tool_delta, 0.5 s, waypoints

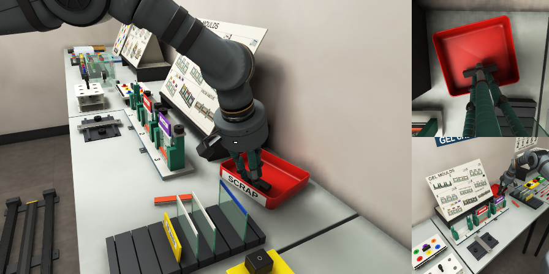R 121 371 498, 28 93 23, 91 -18 -36, 25. Base. Camera 399, 1 47 88, 100 -2 0

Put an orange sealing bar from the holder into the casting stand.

R500500500500500500515
